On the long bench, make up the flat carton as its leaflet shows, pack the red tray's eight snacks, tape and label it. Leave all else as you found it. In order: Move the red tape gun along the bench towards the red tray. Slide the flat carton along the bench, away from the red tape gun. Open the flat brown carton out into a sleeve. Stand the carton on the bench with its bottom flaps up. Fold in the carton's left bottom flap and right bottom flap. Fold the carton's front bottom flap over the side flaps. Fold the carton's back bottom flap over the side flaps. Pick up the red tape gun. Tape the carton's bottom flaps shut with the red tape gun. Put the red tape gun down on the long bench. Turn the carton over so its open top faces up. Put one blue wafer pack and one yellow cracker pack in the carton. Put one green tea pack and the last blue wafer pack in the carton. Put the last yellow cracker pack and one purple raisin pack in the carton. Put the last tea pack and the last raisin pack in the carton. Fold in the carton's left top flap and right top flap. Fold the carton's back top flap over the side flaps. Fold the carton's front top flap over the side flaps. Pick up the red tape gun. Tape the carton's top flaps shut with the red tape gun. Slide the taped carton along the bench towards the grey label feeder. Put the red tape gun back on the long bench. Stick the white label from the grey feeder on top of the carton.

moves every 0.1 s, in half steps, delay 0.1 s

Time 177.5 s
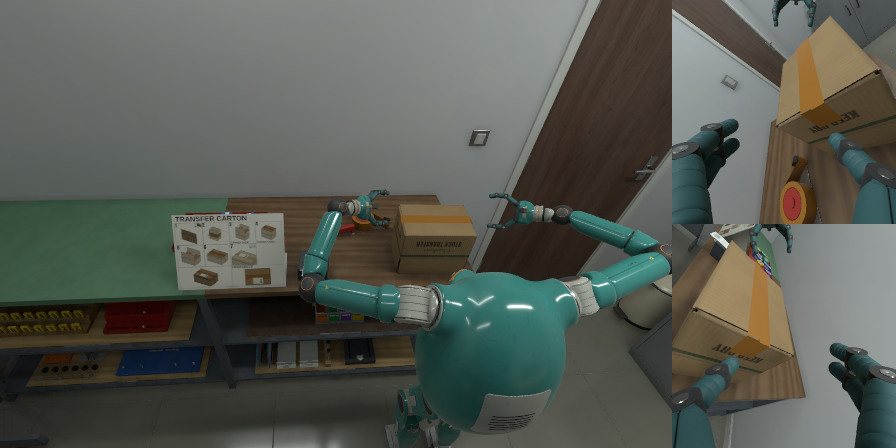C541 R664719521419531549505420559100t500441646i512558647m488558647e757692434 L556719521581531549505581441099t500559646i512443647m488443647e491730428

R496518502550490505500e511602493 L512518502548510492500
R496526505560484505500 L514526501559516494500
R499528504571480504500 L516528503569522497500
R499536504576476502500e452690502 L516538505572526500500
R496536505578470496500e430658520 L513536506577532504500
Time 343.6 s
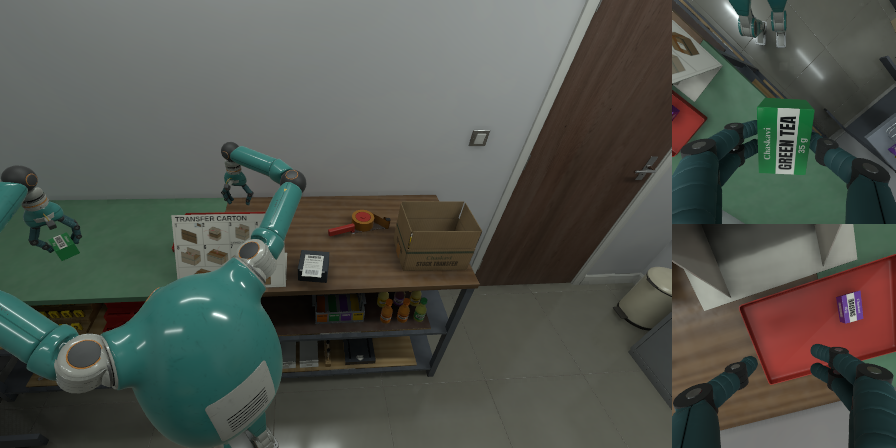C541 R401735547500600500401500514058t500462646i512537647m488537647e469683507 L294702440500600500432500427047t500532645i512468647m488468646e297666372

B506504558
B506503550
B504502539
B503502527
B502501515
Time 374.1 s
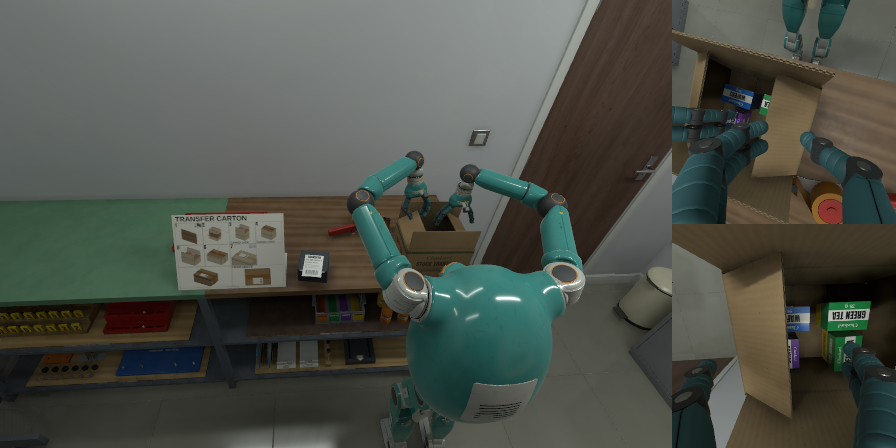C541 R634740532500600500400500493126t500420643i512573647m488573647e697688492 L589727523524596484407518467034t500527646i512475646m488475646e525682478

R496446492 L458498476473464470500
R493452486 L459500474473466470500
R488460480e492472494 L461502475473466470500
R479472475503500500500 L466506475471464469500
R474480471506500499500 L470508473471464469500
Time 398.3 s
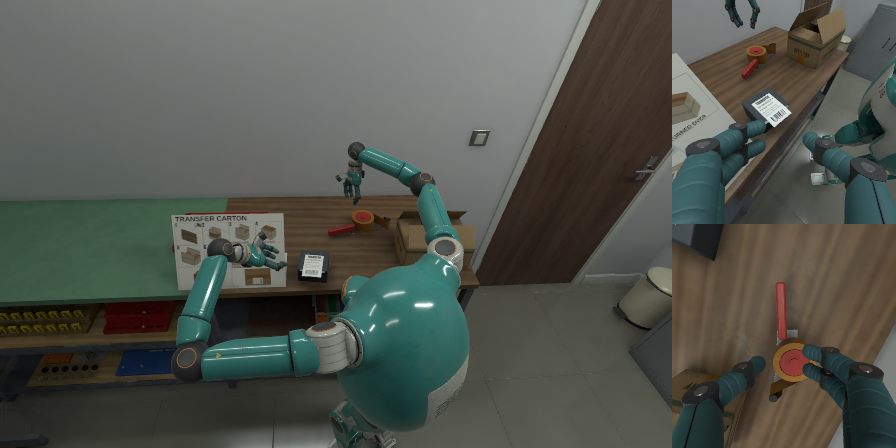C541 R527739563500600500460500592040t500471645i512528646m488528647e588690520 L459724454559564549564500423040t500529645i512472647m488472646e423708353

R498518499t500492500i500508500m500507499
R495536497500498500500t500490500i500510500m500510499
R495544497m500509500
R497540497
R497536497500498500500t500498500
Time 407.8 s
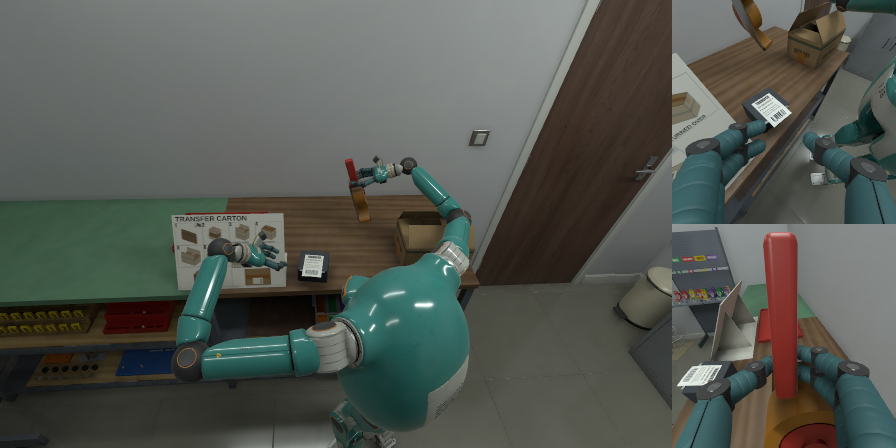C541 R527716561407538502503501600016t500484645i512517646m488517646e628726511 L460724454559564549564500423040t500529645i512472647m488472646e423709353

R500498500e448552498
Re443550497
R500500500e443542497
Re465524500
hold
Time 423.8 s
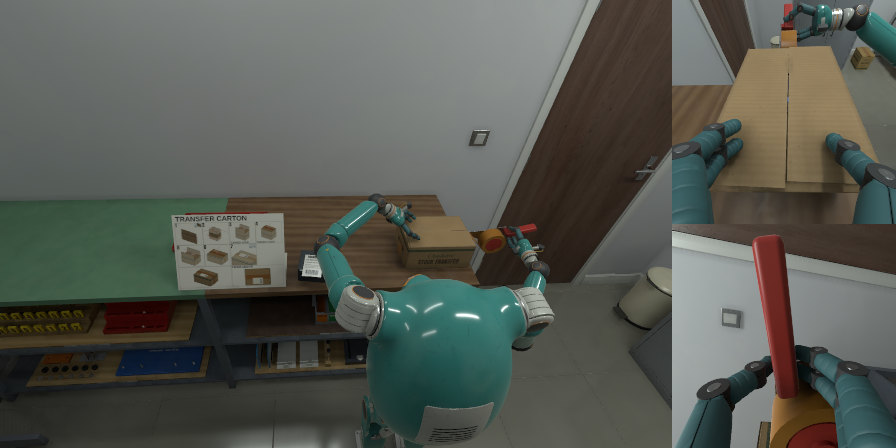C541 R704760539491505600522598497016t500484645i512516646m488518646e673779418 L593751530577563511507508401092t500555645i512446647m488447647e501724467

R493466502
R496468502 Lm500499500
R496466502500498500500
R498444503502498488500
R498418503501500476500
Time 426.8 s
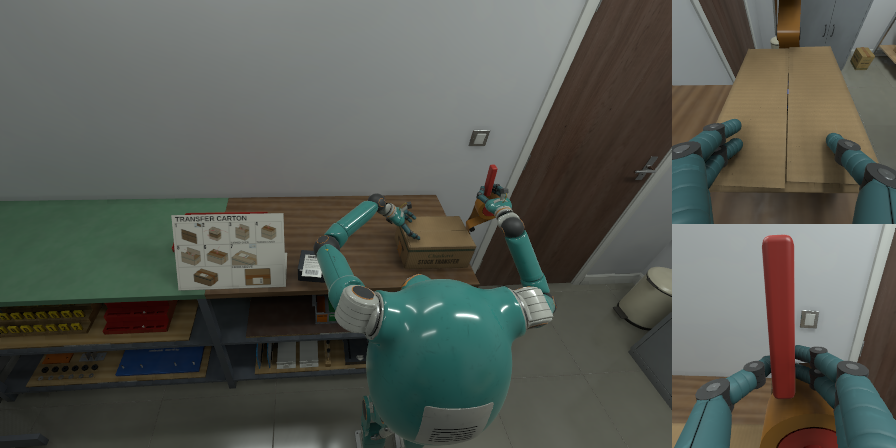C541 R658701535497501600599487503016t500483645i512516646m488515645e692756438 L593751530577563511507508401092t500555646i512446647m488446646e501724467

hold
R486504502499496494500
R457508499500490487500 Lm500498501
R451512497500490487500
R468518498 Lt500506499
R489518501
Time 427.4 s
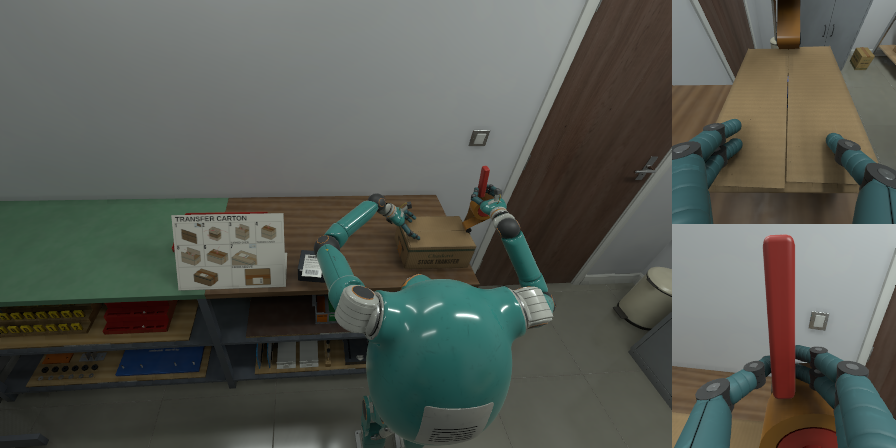C541 R651703534492501600598481508016t500483645i512516646m488515645e692756439 L593751530577563511507508401092t500555646i512446647m488446646e501724467

hold
hold
R500508503 Lm500498500
R500510503
R502512504
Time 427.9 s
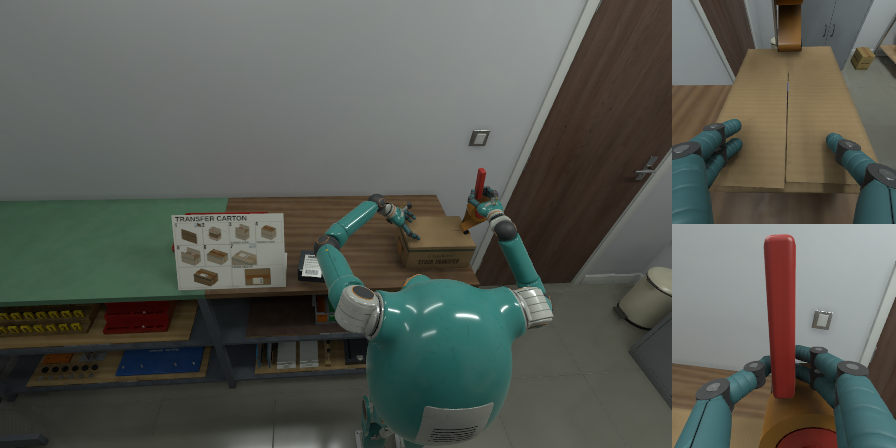C541 R649704534491501600598480509016t500483645i512516646m488515645e690758438 L593751530577563511507508401092t500555645i512446647m488446647e501724467

hold
hold
hold
R496510505 Lt500507499
R492508504
R478508503e490502513 Lm500499501
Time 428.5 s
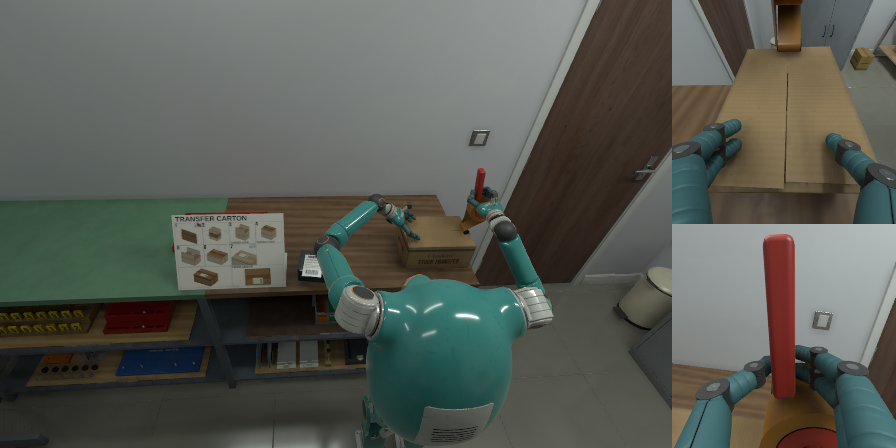C541 R648704533491501600598480509016t500483645i512516646m488515645e690758438 L593751530577563511507508401092t500555645i512446647m488445646e501724467

R460508502e479504519
R446508501e467508525
R439508500e459510529
R434508499e454510532 Lt500507500
R433508498e450508531
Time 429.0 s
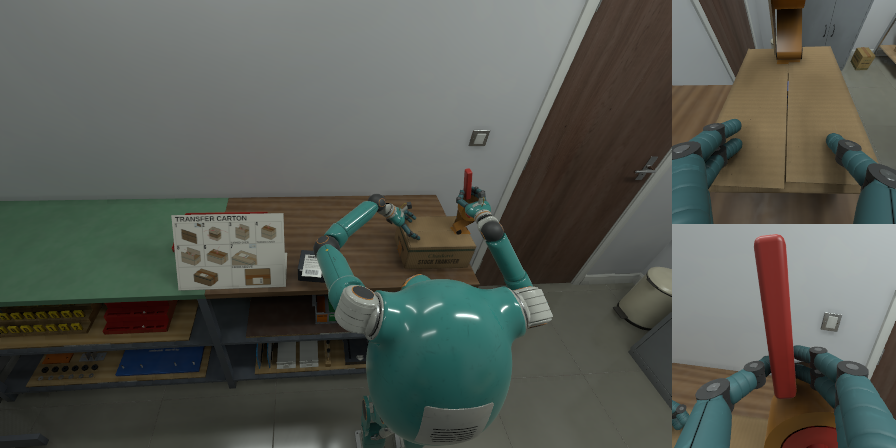C541 R636705532491501600597479509016t500483645i512515645m488516645e683759444 L593751530577563511508508401092t500555645i512446647m488446646e501724467

R432508499e449508529
R436508500e450506527 L500526497t500506500
R444508499e454506522 L488508496
R452508500e461504517 L475486496
R457508499e467502512 L456456498t500501500
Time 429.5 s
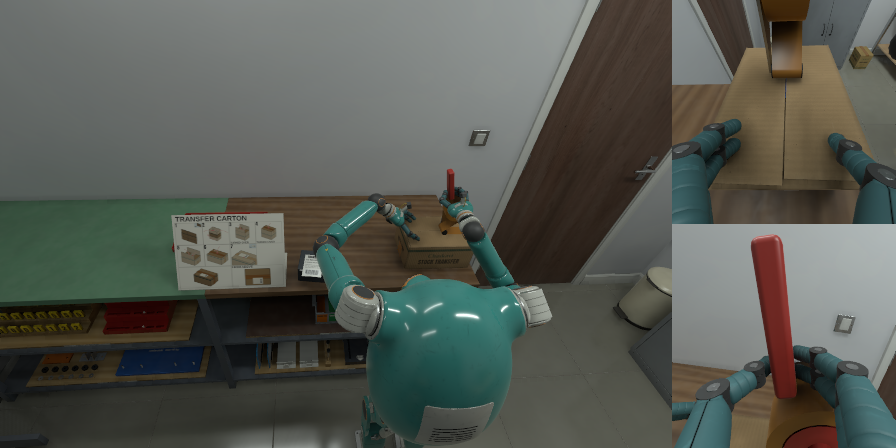C541 R620704531491500600597479508016t500483645i512515645m488516645e670761452 L592751529576564510506508400097t500559646i512446647m488444647e500724467

R460508499e470502509 L443428495500500497500t500492500i500503500m500504500
R458510498e468502508 L431428491498500496500t500487500i500507500m500507500
R453510498e461502510 L422434489497500495500t500497500i500501500m500499500
R444510499e454500512 L415442488497500495500t500502500i500497500m500499500
R438510497e452500513 L407452488498500493500
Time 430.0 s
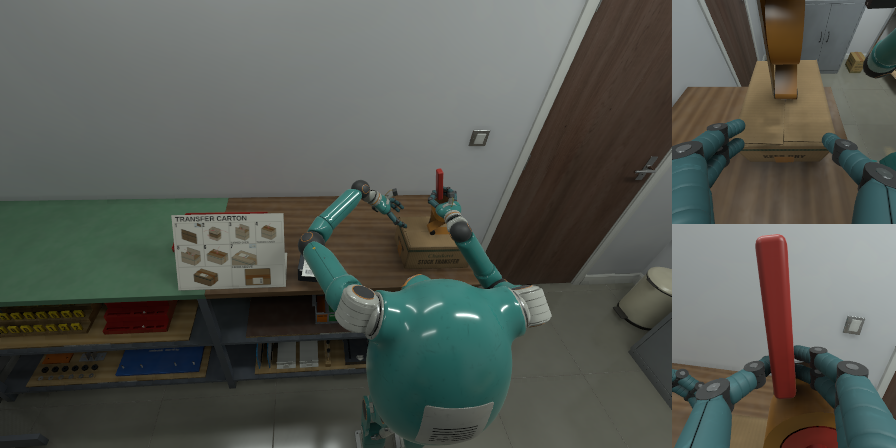C541 R608704530491500600598480509016t500483645i512515645m488516645e661761456 L574732527578562510507507400087t500552646i512449647m488447647e487717463

R436510497e449498513 L406454487496500492500
R436510497e447498512 L406456487496500492500
R438510497e450496509 L406458487496500492500
R441510497e454496507 L404458485496500492500
R446510498e458496505 L406456487499500492500
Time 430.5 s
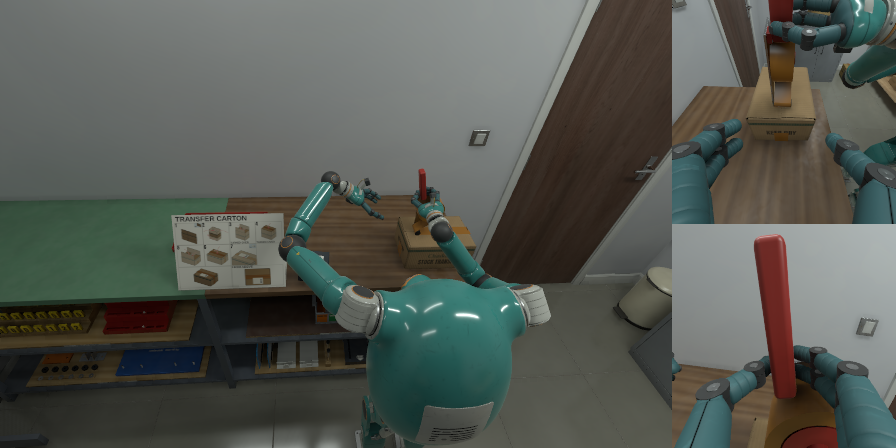C541 R591704529491500600598480509016t500483645i512515645m488516645e647759460 L548718523582556509508504400091t500555646i512446647m488446647e472713454

R450510499e461496505 L406458487499500492500
R457510499e468496502 L410458488496500492500
R460510499e470496502 L416460490496500492500
R454506497497500498500e465490505 L425464492498502493500
R446502498496500492500e460484509 L435472492498502496500
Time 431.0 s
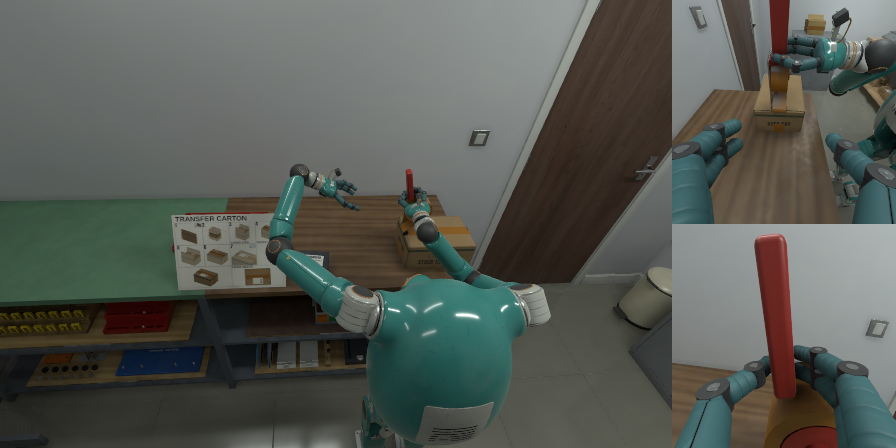C541 R579705528491501600597479509016t500483645i512516645m488515645e638757461 L523706519587549508509502400092t500555646i512446647m488446647e464708447

R435490495501500483500t500527486m500479490e458472515 L448476492498500496500
R429498492501500476500e459470513 L462482493
R428508494502498468500e460470512 L480492497498500499500
R427512496503498464500e460470512
R434518496501500463500e464472510
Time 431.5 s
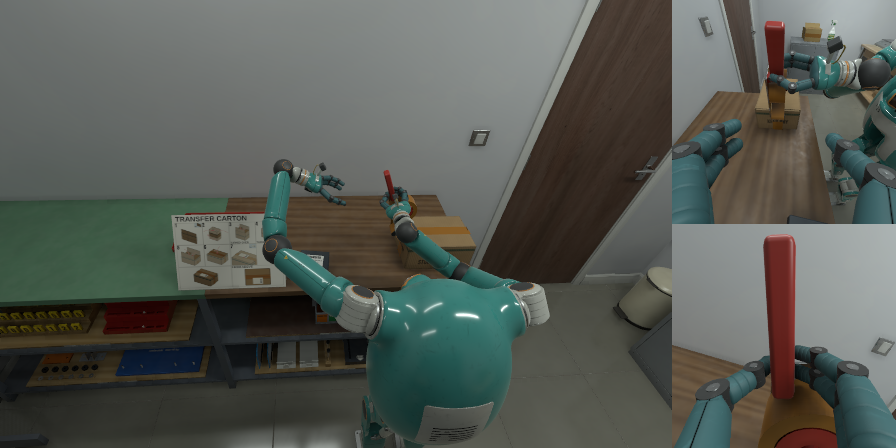C541 R560705527492501600591459508016t500483645i512516645m488515645e626751464 L512700517588547507508501400092t500555646i512446647m488446647e462704445

R441522494503500461500e471474508 L500504500
R445524495503498461500e475478506
R450528496501498463500e475482503
R450534496501498463500e476484501
R453536496503498461500e477484500
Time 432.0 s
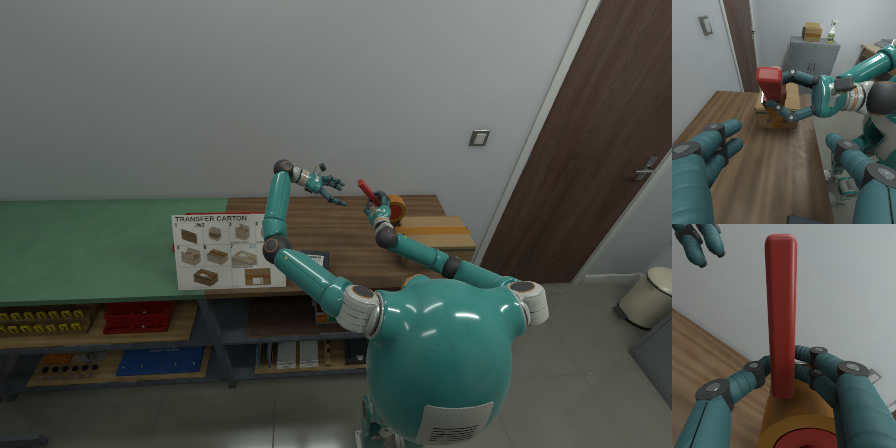C541 R544712525492501600571430507016t500483645i512516645m488515645e617744466 L512700517588547507508500400092t500555646i512446647m488446647e462705445

R458540495503500461500e478488498
R463544496503500461500e480490497
R466548498503500461500e482494496
R468550498503498461500e482496494
R472556496503498461500e485498493
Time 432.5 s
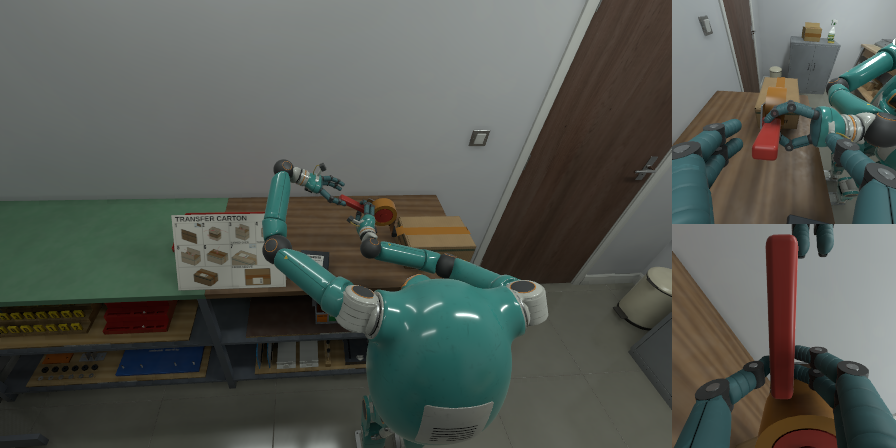C541 R533724524493501600542409504016t500482645i512516645m488514645e611741465 L512701517588547507508500400092t500555646i512446647m488446647e462705445

R477556497501500463500t500528486m500481491e485498493
R481562498500500462500e486502492
R484562498503498461500e489506491
R488562498503498461500e492506491
R493560499501500463500e492506491
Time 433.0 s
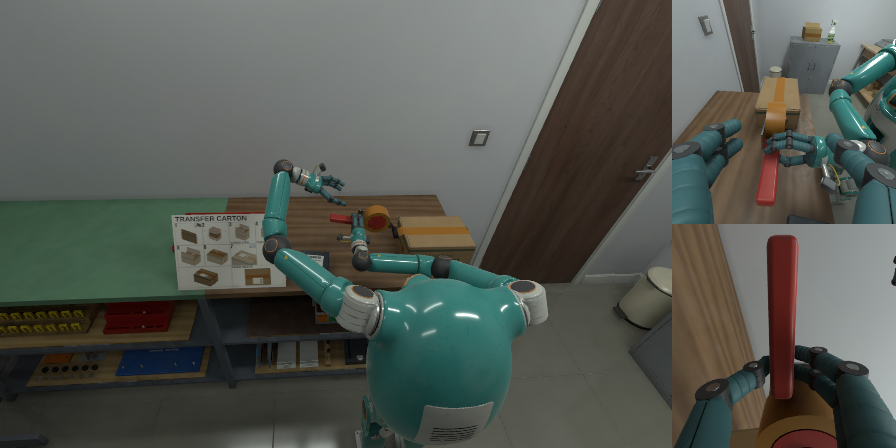C541 R528740524493500600508400501016t500482645i512516645m488514645e607742463 L512700517588547507508500400092t500555646i512446647m488446647e462705445

R496536499500500477500
hold
R501500498500500497500 L500500500
hold
L504500501
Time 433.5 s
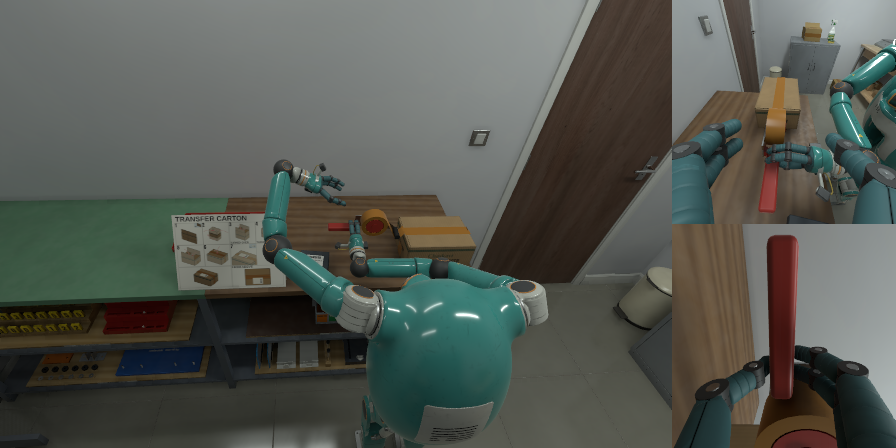C541 R527747524493500600495400500016t500482645i512516645m488514645e606743462 L512701517588547507508500400092t500555646i512446647m488446647e462705445

R500498500500500497500 L523500503499500504500
L548500507500500510500
L571500510500500516500
L590500512499500517500
L601500514499498520500
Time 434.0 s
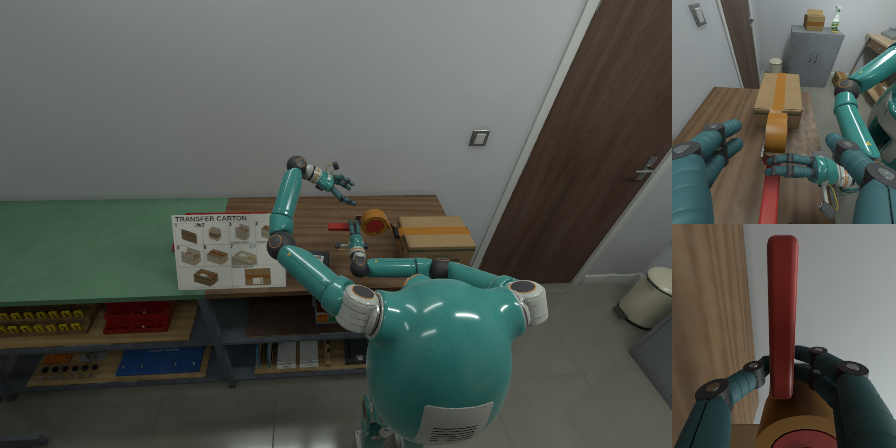C541 R527746524493501600494400500016t500482645i512516645m488514645e606743462 L524701519584555507508501400092t500555646i512446647m488446647e465703448

L604500514499498520500e544472538
L607500513499500520500e552466541
L607500513500500523500
L607502513498500522500
L607498513499500520500
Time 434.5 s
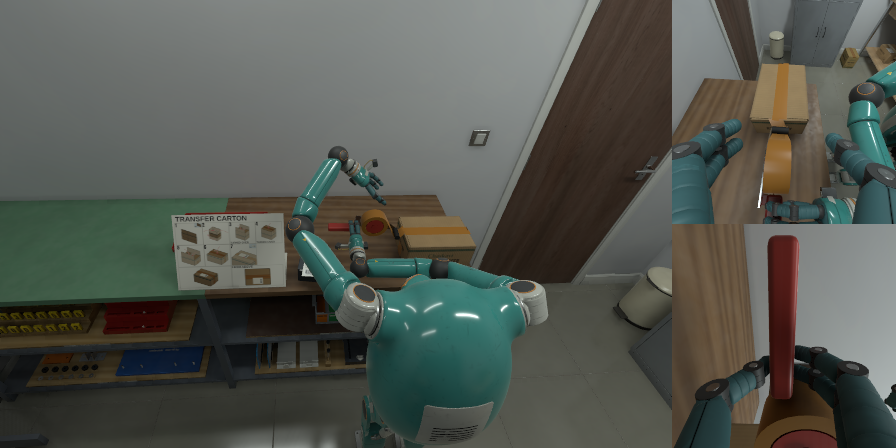C541 R527747524493501600494400500016t500482645i512516645m488514645e606743462 L553701523571570507508501400092t500555646i512446647m488446647e479696459

Rt500529485i500478490m500482492 L606508515501498521500
L606516515501498521500
L600530513499500520500
L595544512499500520500
L584560510501500518500e581498513
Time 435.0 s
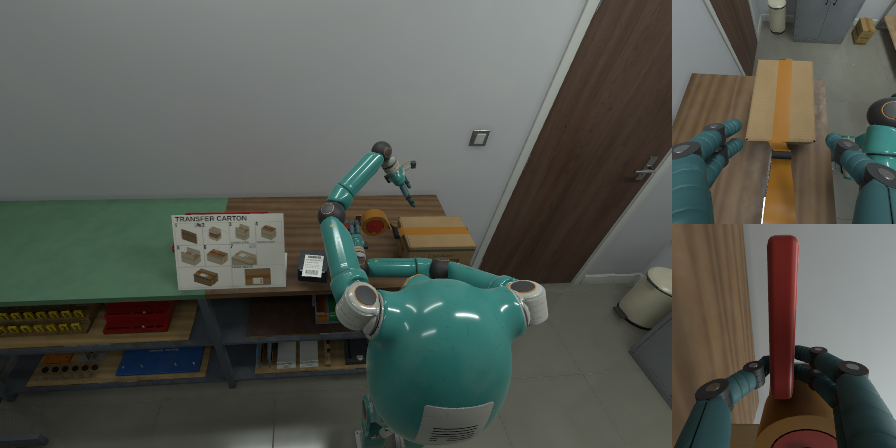C541 R527747524493501600494400500016t500482645i512516645m488514645e606743462 L582707527555583506508502400092t500555646i512446647m488446647e504688469

L577572510500498516500e574508510
L569580509499498514500e571518508
L563586507500500513500e570524505
L559586506501500511500e566530501
R500500500 L552584505501500511500e562532498
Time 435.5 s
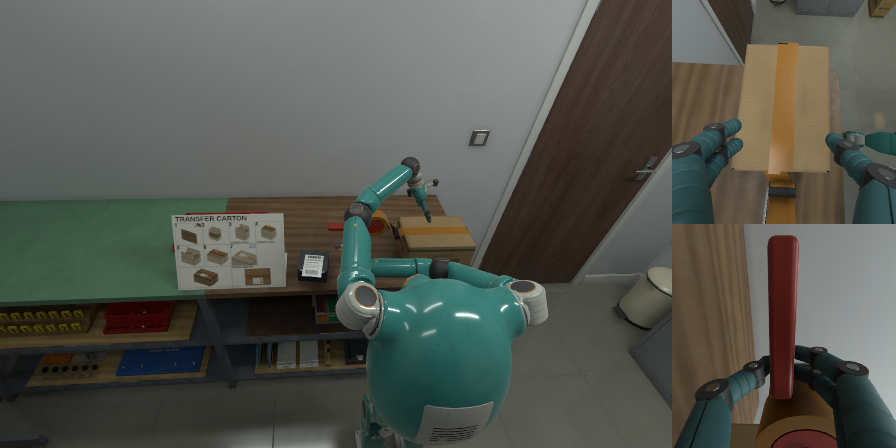C541 R527746524493500600494400500016t500482645i512516645m488514645e606743462 L601728529543590506508502400092t500555646i512446647m488446647e526692472

R503518500495500496500 L537586504e550536499
R509528502494498495500 L528574504502500504500e534534496
R512524502 L519560502e524528496
R514520498498500496500 L514556498499500502500e516528500
R514506498 L510542500
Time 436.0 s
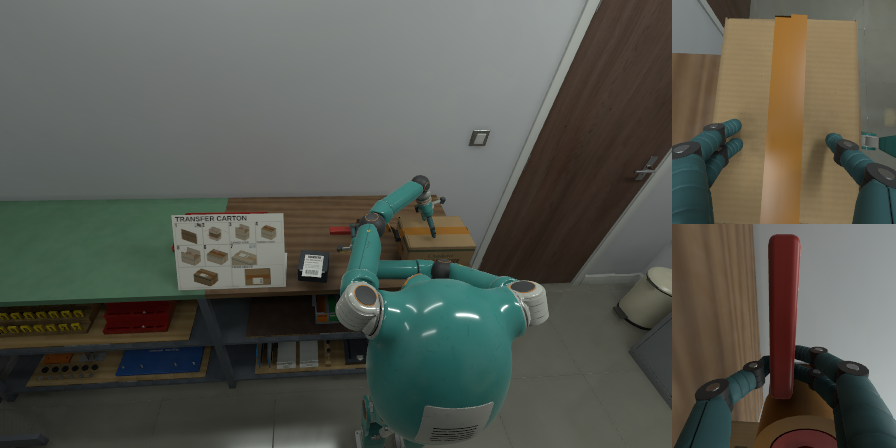C541 R529752524492504600493400503016t500482645i512516645m488514645e608744461 L610749530538593506508503400092t500555646i512446647m488446647e538700471

R516502502 L504528501
R510500503 L503528500
L503528500m500499501
hold
R502496504
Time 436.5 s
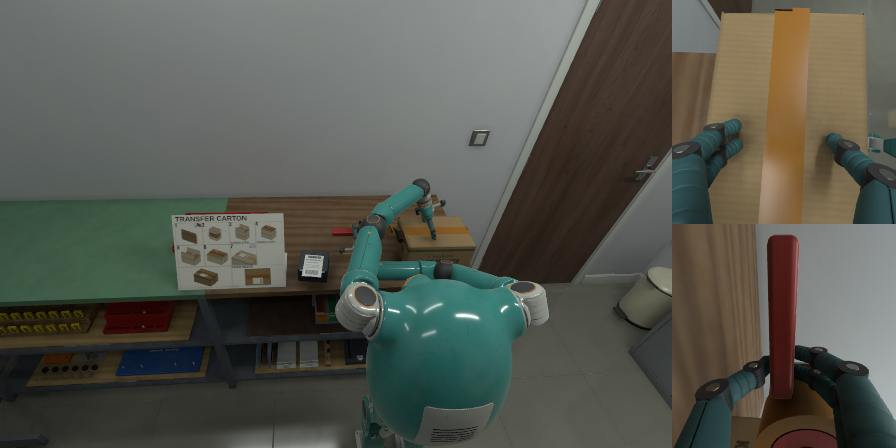C541 R531753524492504600492400503016t500482645i512516645m488514645e611746462 L611751531538592507508504400091t500555645i512446647m488447646e540702471

hold
R506494505
R508494503 Lt500501501m500499502
R506496505 Lm500498502
Rm500483493
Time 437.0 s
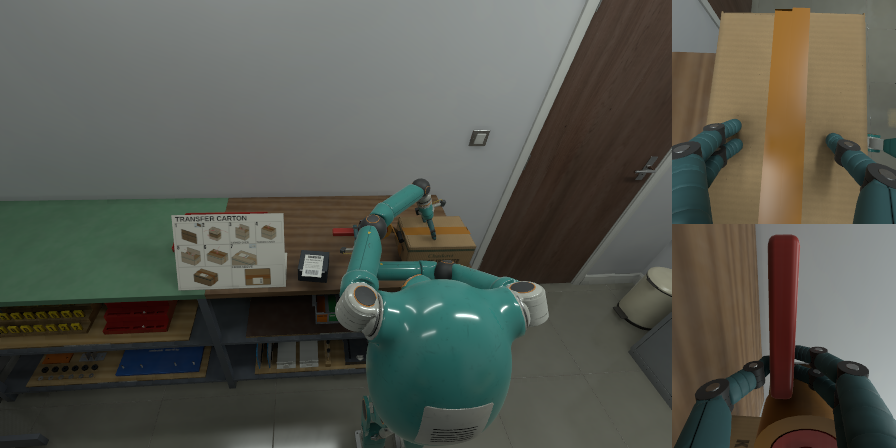C541 R532753524492504600492400503016t500482645i512516645m488514645e611746462 L611751531537592507508504400092t500555645i512446647m488447646e540702471

hold
R505496504
hold
Lt500501500
R506502505
R506508505
R508518506 Lm500497501
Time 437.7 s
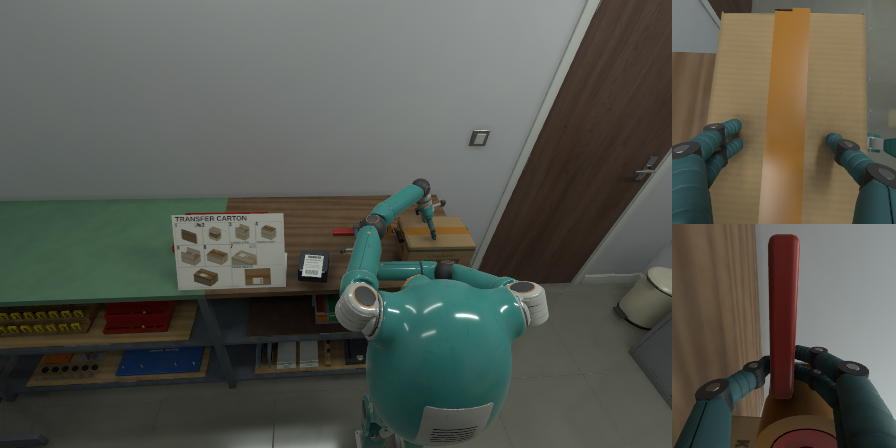C541 R532753524492504600493400503016t500482645i512516646m488514645e612746462 L611751531537592507508505400091t500555646i512446647m488447646e539702471

R506526505
R506530505
R506532505
R506528505 Lm500496502
R506524505
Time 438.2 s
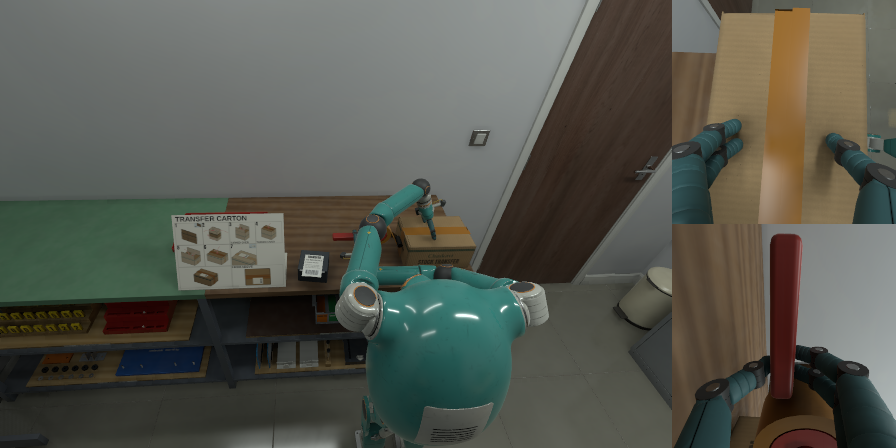C541 R532760524492504600493400503016t500482645i512516646m488514645e611749460 L611751531537592507508505400091t500555645i512446647m488447646e539702471

R506514505
R506506505e500496503 Lt500502500
Re501494506 Lm500495501
Lm500495500
L503526500
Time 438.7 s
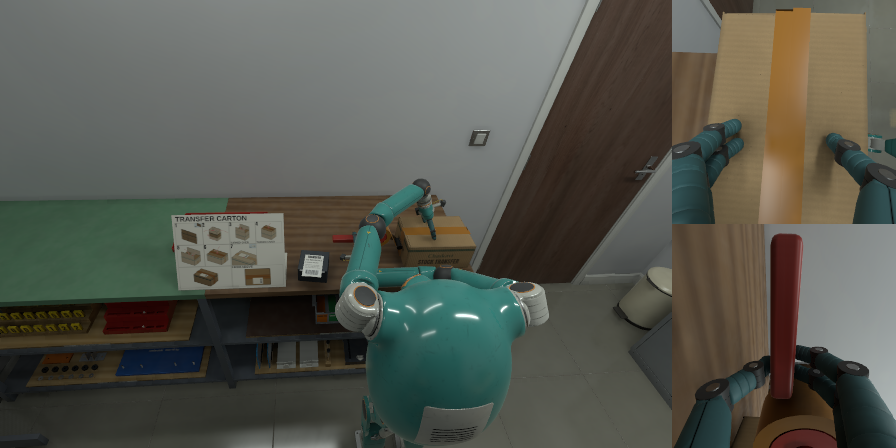C541 R532763524492504600493400503016t500482645i512516646m488514645e611750460 L611751531537592508509505401092t500555645i512446647m488447647e539702471

L500506500m500494500
L497480500
L490444500t500500501
R500492500500500500500 L482414496498500496500t500499500m500501500
R495476496497500513500 L469408494499500494500m500504499
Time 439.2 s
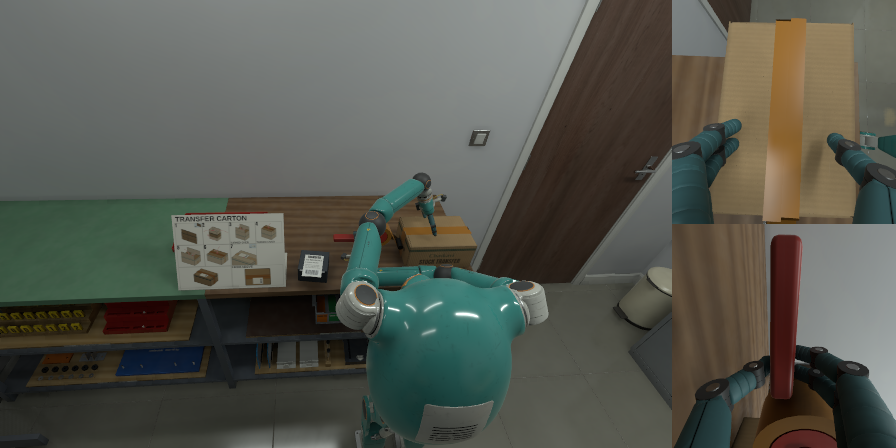C541 R533762525492504600493400503016t500482645i512516646m488514645e611750460 L609742531537593506508504400095t500556646i512446647m488442647e538699472

R492458497497500526500t500530484m500483494 L461408495498500493500
R500450500498500532500 L451412494499500492500e444460499
R509450502497500533500 L444416494500500487500e433466498
R519450502497500533500 L438420492498500486500e430474495
R524452501497502533500 L433424491498500486500
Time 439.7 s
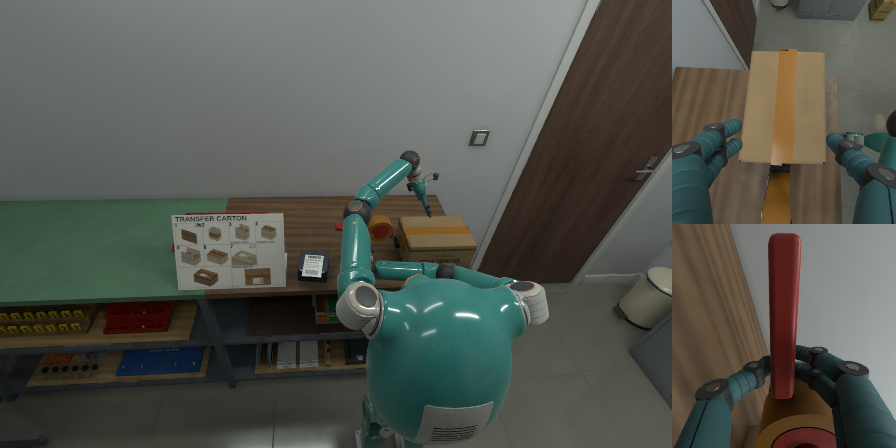C541 R534750524491504600521402506016t500482645i512516646m488514646e613749461 L597716529546589507509503400092t500555646i512446647m488446646e525688472

R529456502497502533500e525504510 L425434492500502484500
R530454504498500532500e528502510 L416442490499502482500
R533458503498500532500e531506506 L407458488501500480500
R536460503497500533500e532508502 L400472487501500480500
R540464504497500533500e533512500 L396490486499500479500
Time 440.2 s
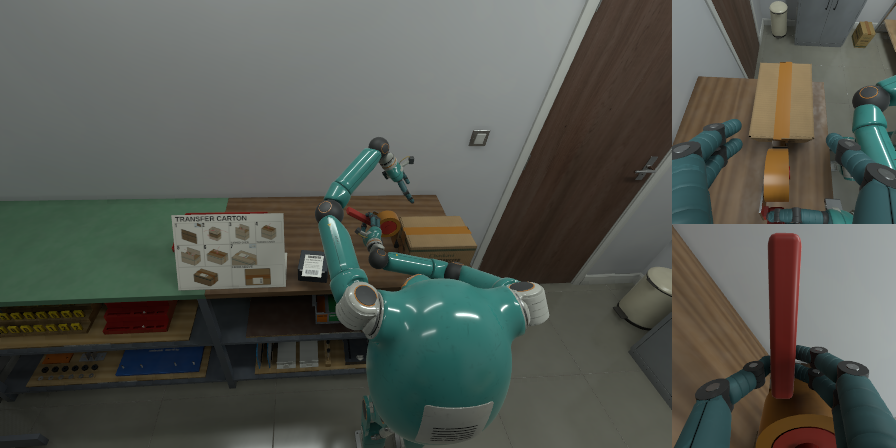C541 R542737525490504599552415509016t500482645i512516646m488515646e621750464 L574700526560580508509503400092t500555646i512446647m488446646e502686468

R543466504500502533500e534512499 L396500486499502479500
R547472504498502532500e534516499 L396508486499502479500
R547470504497500533500e535516495 L396506486499500479500
R550476504497500533500e536518493 L396508486499500479500
R553476504500502533500e536518490 L396506486501502480500
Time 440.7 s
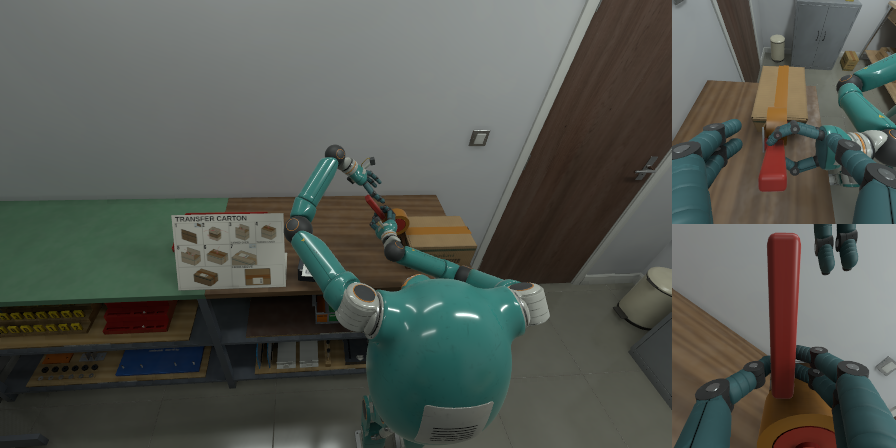C541 R555728526488504599577437512016t500482645i512516646m488515646e630754463 L545699522575566508509501400092t500555646i512446647m488446646e477696458

R553484504498502532500e536522487 L400510487501502480500
R550482504498500532500e533518488 L406506487501500480500
R530468504497500523500e514504498 L417508488500500484500
R510450503498502512500e488484511 L429506490500500487500
R488426498501502508500m500482492e467466522 L444506494499500489500
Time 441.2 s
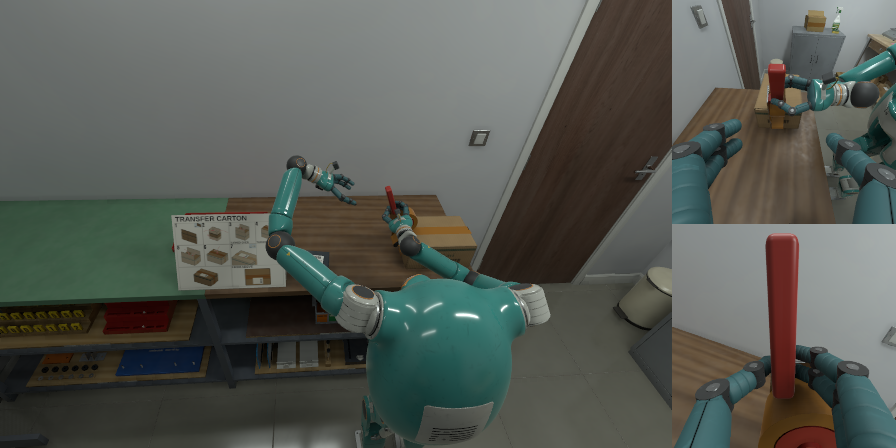C541 R566721527488503599591461512016t500483645i512516646m488515646e638758461 L520700518585552508509501400092t500555646i512446647m488446646e464703447

R481412498501500508500e458456528 L455504495499502492500
R498404499500500510500e468456528 L475504496
R522406502500500513500e482460526
R522438502500500510500e492474517 L503500500500500500500
Re499492504
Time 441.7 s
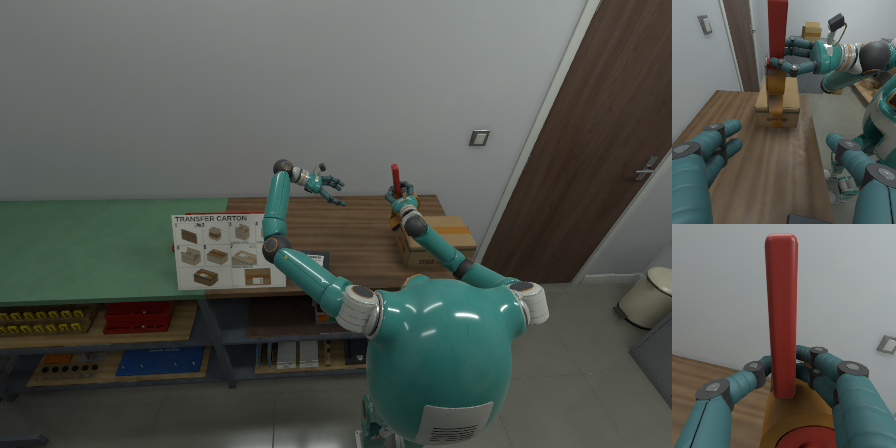C541 R567697527488501599595472512016t500483645i512516646m488515646e630747467 L512701517588547507508500400092t500555646i512446647m488446646e462704445

hold
R498500499
hold
L500500500
hold
R500500497i500478491m500481491
hold
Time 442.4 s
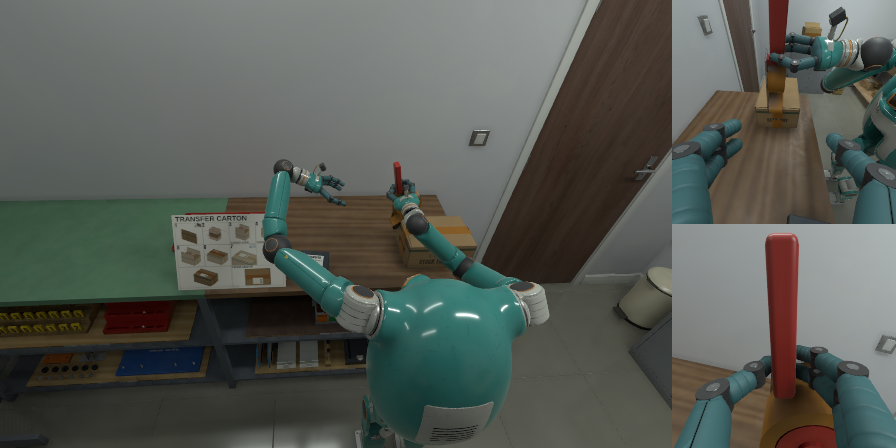C541 R567696527488501599595472512016t500483645i512516646m488515646e629746468 L512701517588547507508500400092t500555646i512446647m488446646e462704445

hold
hold
R512480502492488497500
R523460503484476495500
R535450505482470494500e534464525
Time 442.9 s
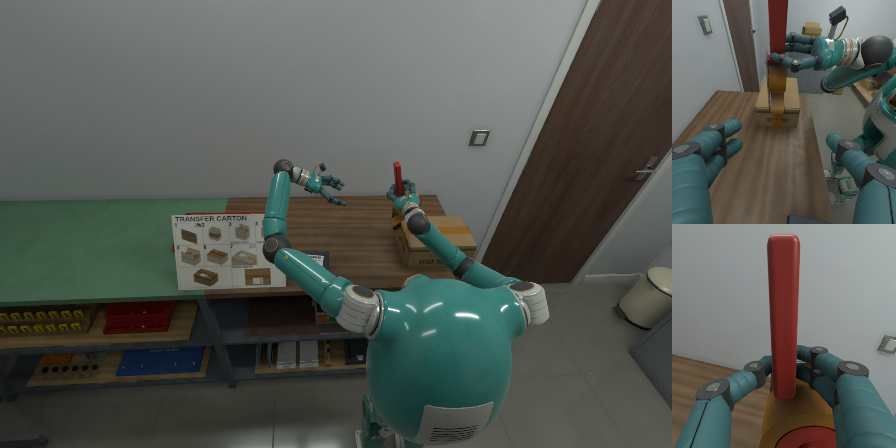C541 R568695527484504599595472516016t500483645i512517646m488515646e630746469 L512701517588547507508500400092t500555646i512446647m488446646e462704445

R542452505482468494500e544462525 L504502501
R558458508482468494500e552464521 L523510503499500504500
R575462511483470492500 L545516505500500510500
R591476514485474493500 L568522508500500513500
R601486514487478494500 L585528512500500516500
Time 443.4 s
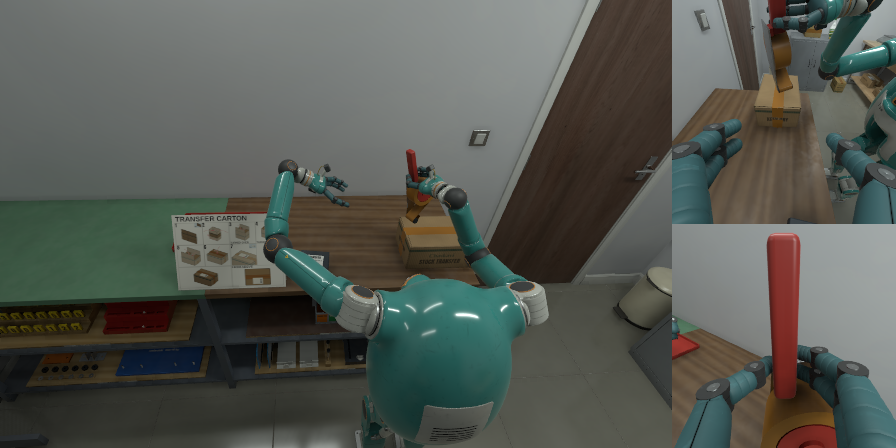C541 R582684529458522588584472547016t500484645i512517646m488516646e643736474 L517703518586550507508500400092t500555646i512446647m488446646e463705446

R604494514488480496500 L596534515501500518500
R604494514491482495500 L600534513499500520500
R603496515491484495500 L600534513499500520500
R604498516491484495500 L601534514499500520500e549488539
R604498516491484495500 L601536514499498520500e553486539
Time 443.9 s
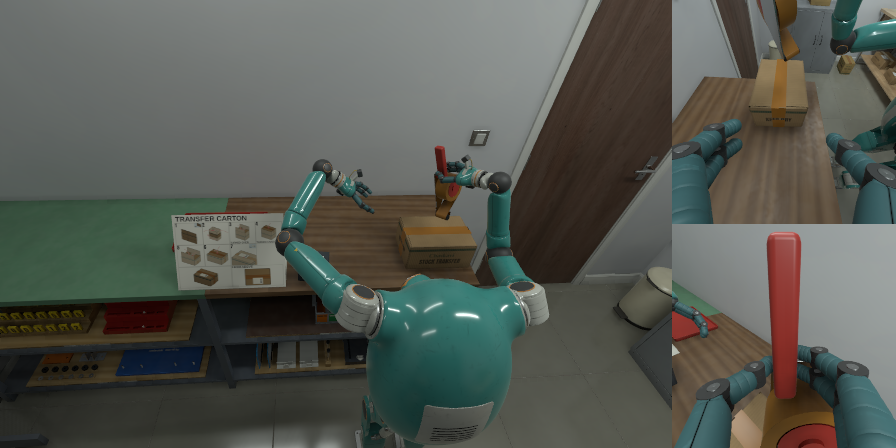C541 R610682533443533575572475565016t500484645i512517646m488516646e661734473 L543712521576564507508501400092t500555646i512446647m488446646e472705455

R604496516491484495500 L601536514499498520500e562488541
R603496515491484495500 L600534513501500518500e570488540
R603498515491484495500t500528485i500477490m500479491e562460483 L600534513501500518500e579486539
R602506517489484494500e569456478 L601536514499500520500e588484537
R597520516489482494500e564456477 L601536514499500520500
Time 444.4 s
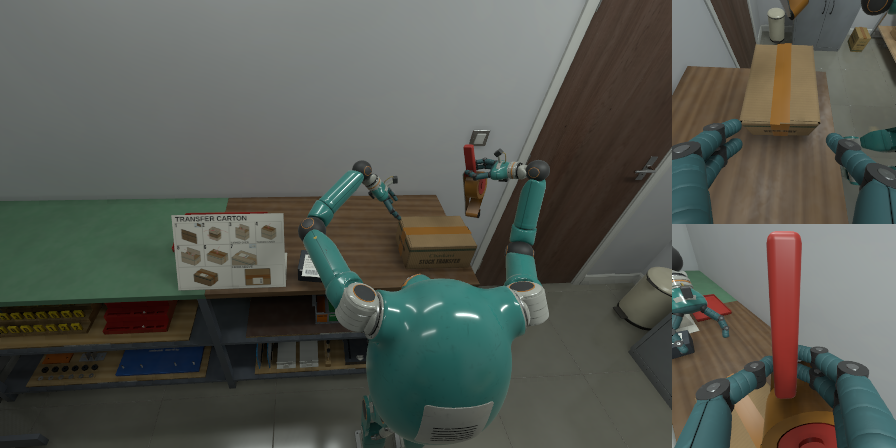C541 R639682538433542562559480578016t500484645i512517646m488516646e676725470 L570722526563578506508502400092t500555646i512446647m488446646e490701466

R586542514487478494500e555462475 L601536514499500520500
R570564512485476493500e544468476 L598536514501500518500
R548578510488478493500e525482484 L595544512501500518500
R529580508489480494500e513492490 L585552512502498517500
R518574504489482494500e509494495 L568560508501498511500
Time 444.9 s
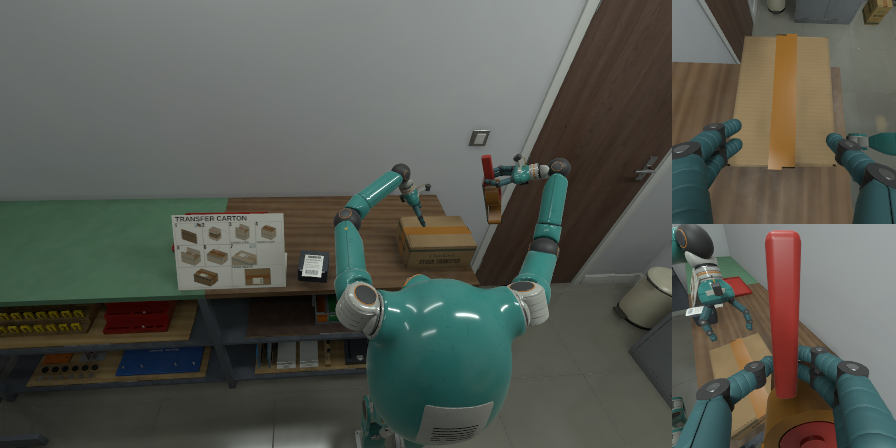C541 R660696541425552541541489590016t500484645i512517646m488516647e689717464 L598733529547588505507502400092t500555646i512446647m488446646e521697473

R513564503489486494500e502496501 L549566506501500508500
R508550503494488495500m500478489e496496505 L530558504
R506536502495490496500 L519550502502500501500
R503520500 L507540501
L506530499
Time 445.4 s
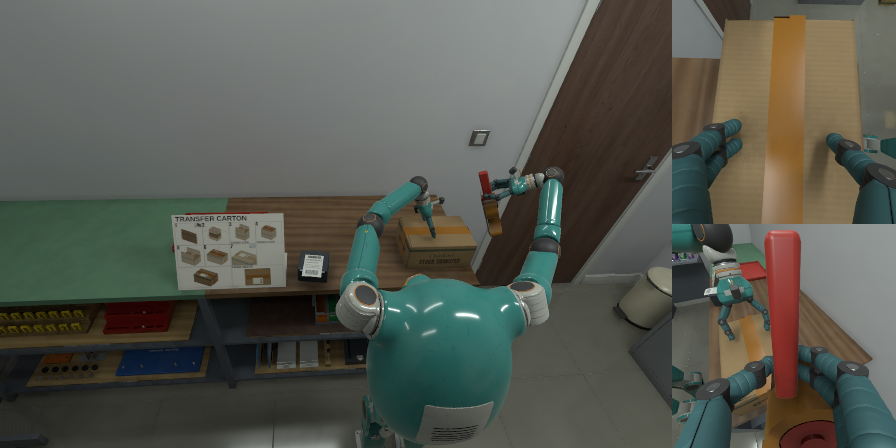C541 R663713542422557525528496596016t500484644i512517646m488516647e690716464 L610749531541591506507503400092t500555646i512446647m488446646e537703472

L501524498
hold
hold
Lm500501502
hold
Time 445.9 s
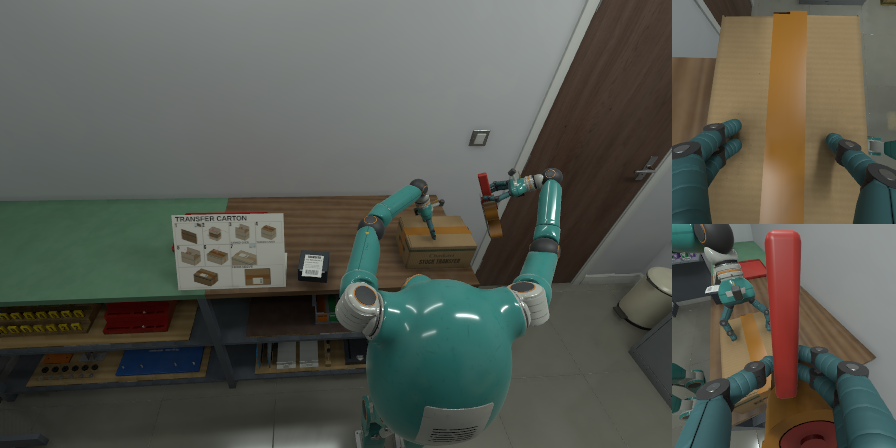C541 R663714541422557525527496596016t500484644i512517646m488516647e689716464 L611751531541591507507504400092t500555645i512446647m488446645e538704471

hold
R503492502
R503490505 Lm500500502
Lt500500501
hold
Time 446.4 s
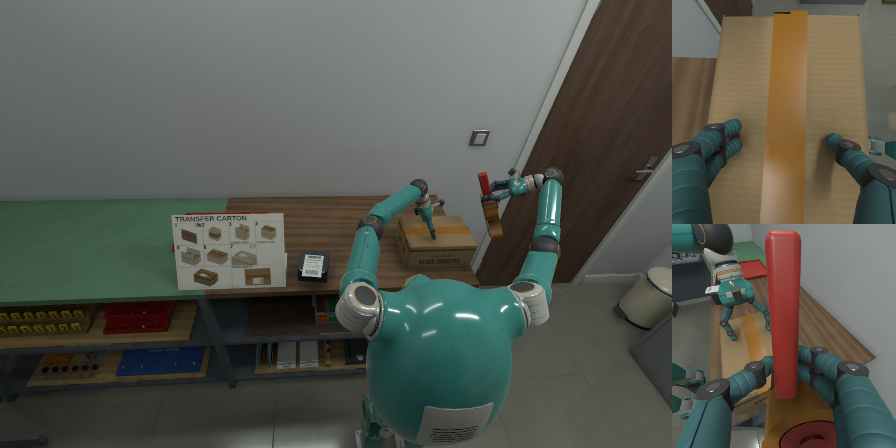C541 R663714542422557525528496596016t500484644i512517646m488516647e689715464 L611751531541591507507505400092t500555645i512446647m488446646e537704471

hold
L498522499
L493520499
L480520499
L464520497t500501500
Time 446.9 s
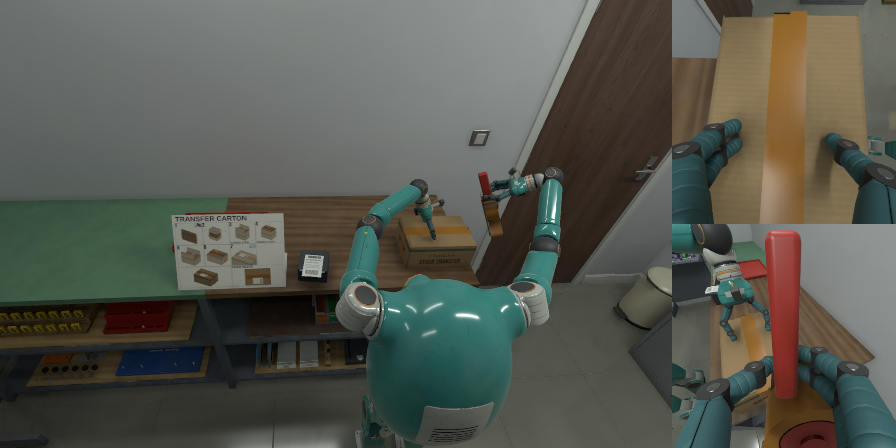C541 R664714542422557525528496596016t500484644i512517646m488516647e689715464 L611750531541591507507505400091t500554646i512446647m488446647e537704472

L443520498
L431518497m500502501
Rt500527486m500477489 L427518496m500503501
L428518494m500504501
L428518494m500505500
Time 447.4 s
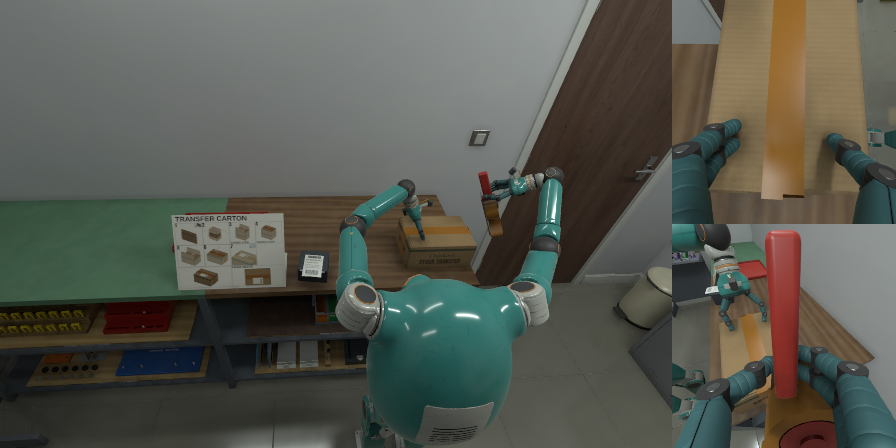C541 R664713542422557525528496596016t500484645i512517646m488516647e689715464 L597751530542591507507505400095t500556646i512446647m488443647e522706473

L428518494e441504494
R497502500 L428518494t500499500m500506500
R494506501 L428518494
R494510501 L430518495m500503500
R494508501 L438500494499500502500m500499500
